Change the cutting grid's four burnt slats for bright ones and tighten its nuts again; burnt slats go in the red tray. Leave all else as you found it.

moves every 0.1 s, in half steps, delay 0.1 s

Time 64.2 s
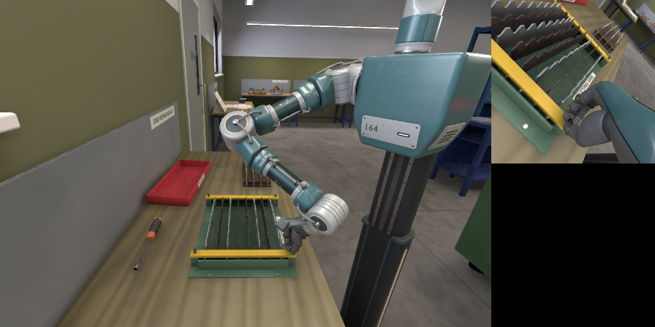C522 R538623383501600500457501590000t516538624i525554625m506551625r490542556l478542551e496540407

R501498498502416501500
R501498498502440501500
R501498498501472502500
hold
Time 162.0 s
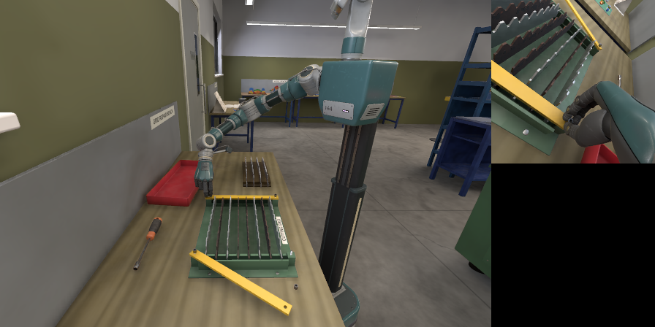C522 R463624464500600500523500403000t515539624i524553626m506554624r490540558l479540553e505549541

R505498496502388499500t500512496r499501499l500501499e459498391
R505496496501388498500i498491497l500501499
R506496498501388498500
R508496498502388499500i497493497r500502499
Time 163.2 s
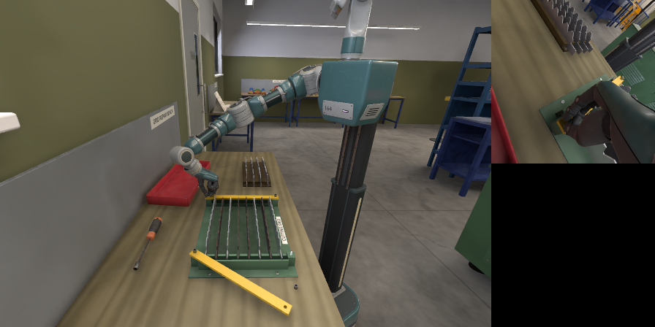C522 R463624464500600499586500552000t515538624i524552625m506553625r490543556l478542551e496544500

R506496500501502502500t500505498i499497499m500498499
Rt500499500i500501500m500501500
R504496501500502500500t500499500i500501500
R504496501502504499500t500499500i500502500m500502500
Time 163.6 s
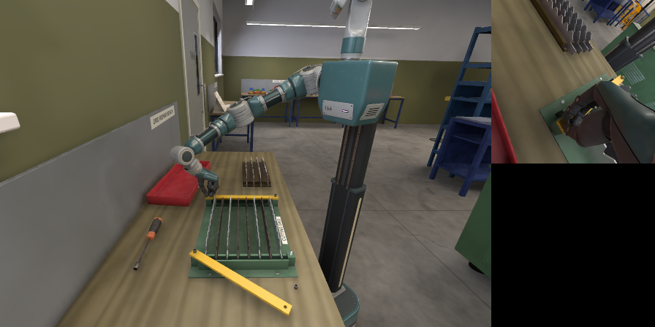C522 R463624464500600499586500551002t515536624i524553625m506554625r490543556l478542551e496544500

R504496501502512499500t500499500i500502500m500502500
R504498501500540500500t500497500i500504500m500504500
R504500501498570501500t500492499i500511499m500509500r500498504l500498504
R504500501498592501500t501494500i500511500r500499504l500499503
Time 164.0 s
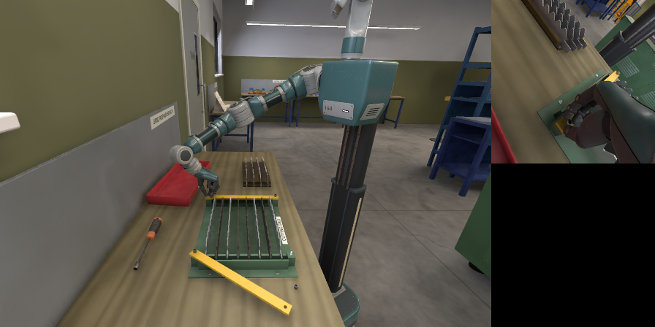C522 R463624464500600500595500532008t514534624i524557625m506558625r490543556l478542551e496545502

R504500501498604501500i500507500r500498506l501498505e505512574
R504498501498610501500i500501500m501502500r500500504l500500503
R504498501498612501500r500500503l500500503
R506498500499612502500r500500502l500500502
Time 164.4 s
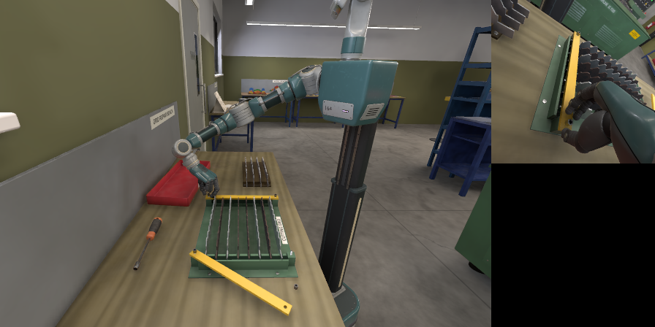C522 R463624464500600500590500456021t515529624i524565625m506565625r490541562l478540556e499548522

R506498498499610502500r500500502e536506613
R504498499498610501500r500500502l501500501
R503498497496608501500l501500501
R503498497497596503500r500499501
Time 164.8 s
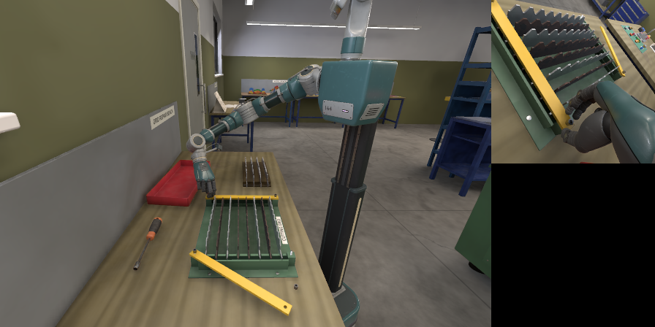C522 R463624464501600501519501402021t515529624i524565625m507565625r490541565l479540558e507548544

R505498496499580502500r500499501l500499501e517478549
R506500498499570502500
R505498496499564502500
R509500495498564501500e522518517
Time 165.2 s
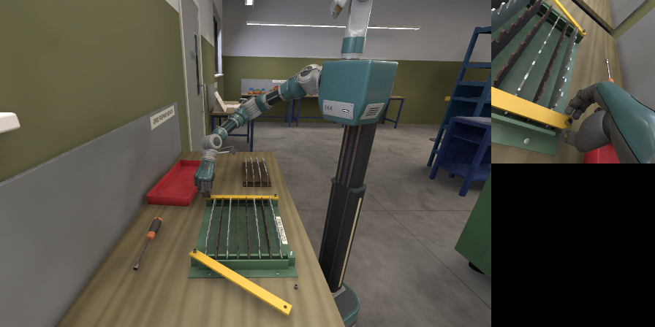C522 R463624464500600501465501406021t515529624i524565625m507565625r490540566l478539559e510545552

R507498496498568501500e532542509
R505500496500572500500e535552498
R499498498501576502500
R499498498499562502500
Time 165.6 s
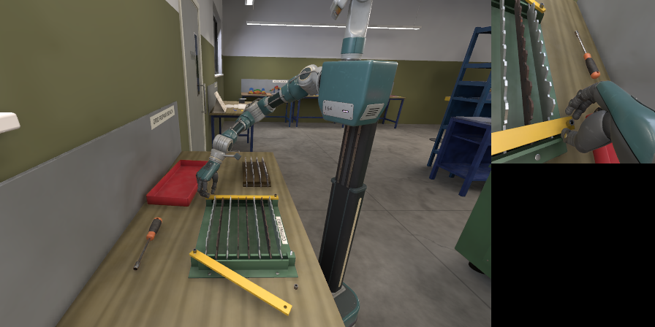C522 R464623464501600500422500437021t515529624i524565625m507565625r490540566l478539559e516555552

R500498500501532502500
hold
hold
R504500499500500500500
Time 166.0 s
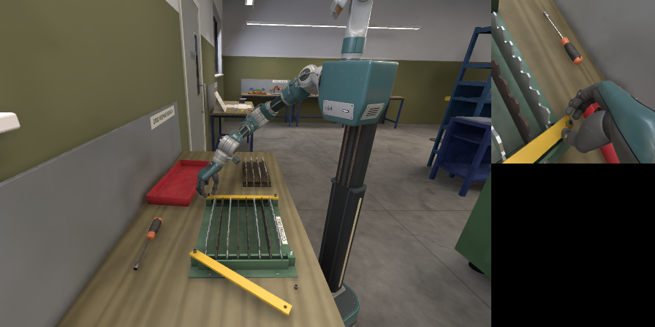C522 R463623464500600500414500449021t515529624i524565625m507565625r490540566l478539559e518558551

hold
hold
Rt500505500i500496501m500496501
R502500501500498500500
Rt500505500i500495500m500495500
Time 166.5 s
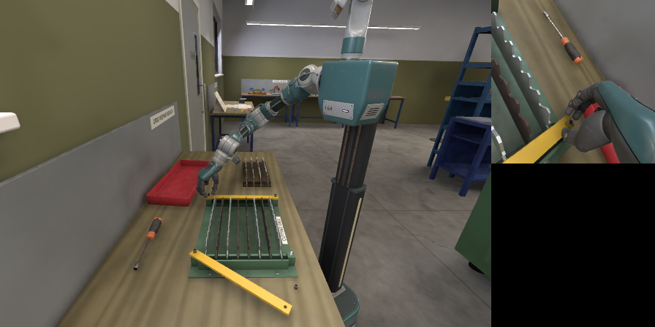C522 R463623464500600500414500448015t515532624i524562626m507562626r490540566l478539559e518558551

R502500501500498500500t500505500i500493500m500494500
R502498499500498500500t500504500i500493500m500494500
R502498499500498500500t500505500i499493500m500494500
R504500499500496500500t500501499m500498499
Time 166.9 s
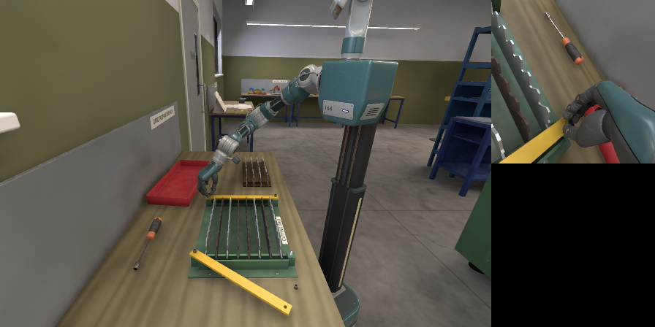C522 R463623464500600500415500447004t515536625i524554626m507556626r490540566l478539559e518557551

R504500499500490500500t500505498i499497498m500497498r500500499
R504500499500464500500t500509496i499496497m499496497r500500497l501501498
R504498499502436499500t501510497m499495498
R504498501500428500500i499497499r500500497l501501497
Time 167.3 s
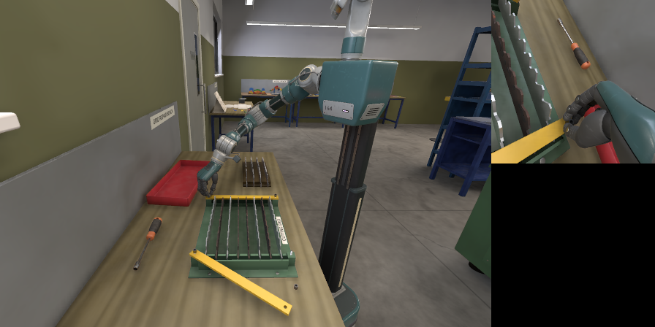C522 R463624464500600501432501427001t515538624i524553625m506556625r490540564l479540558e515552553

R502496499500430500500m500495498r500500497
R502496499500434500500t500508498i499496499r500500497l500500498e467464489
R502498499500434500500t500508497i499495498r500500497l500500498
R502498499500430500500t500510497r500500497l500500498
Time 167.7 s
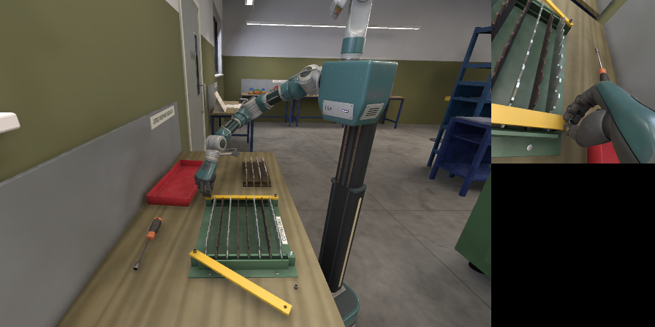C522 R463624464500600501476501403001t516538624i524553625m506555625r490540560l479540555e509545551

R501498498499426498500t500512496i499494498m500495498l500501498
R503498497499416498500r500501498l500501498
R503498497500402500500l500501498
R505498496502392499500m500495497r500501498l500501498
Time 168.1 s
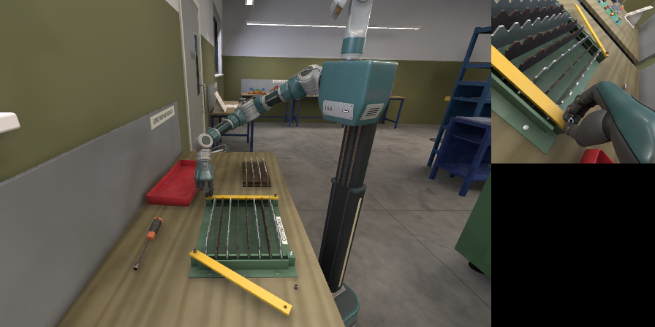C522 R463624464499600500546500411000t516539624i524553625m506554625r490541557l478541552e504548540

R505498496501390498500r499501499
R507498496503388497500e466490379
R507496496504388499500i498494497r500502499e470478378
R508496498504388499500e478476383
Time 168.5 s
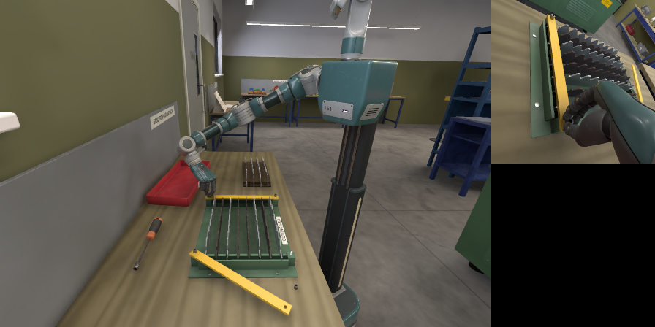C522 R463624464499600499596500474000t516539624i524553625m506554625r490543556l478542551e497546517

R508496498502390499500e488482397
R508496498504396499500
R508496500504408499500
R508496500504432499500
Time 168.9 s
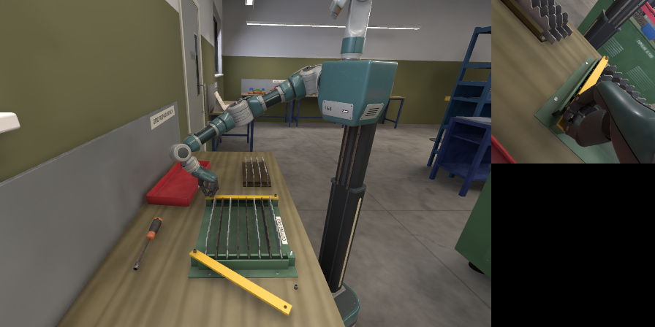C522 R463624464500600499593500537000t516539624i524553625m506554625r490543556l478542551e496543501

R506496500502464499500
hold
Rt499510496i498495498m499497498
Rt498508497i498496499m500497499
